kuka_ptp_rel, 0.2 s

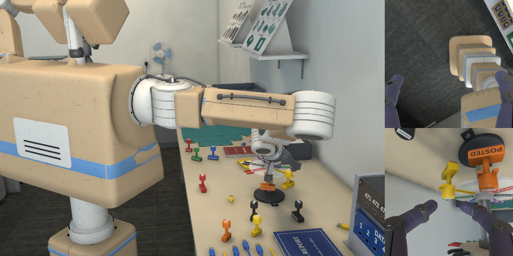R joints 93 82 -120 126 -15 -44 17, 450 -419 154, 78 -5 -63, 7 100 1, 32, tips 0 -24 146, 0 24 146. L joints 164 33 -118 120 -76 59 -100, 265 248 413, 0 0 -100, 0 -100 0, 126, tips 0 75 146, 0 -74 147. Torso joints 490. Base. Camera -649 -728 635, 82 49 -29, 50 -86 -3

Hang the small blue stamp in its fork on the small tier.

R: PTP_REL {A1 0.11, A2 0.29, A3 0.14, A4 0.15, A5 -0.30, A6 0.11, A7 0.03}
R: GRIP(31.9)
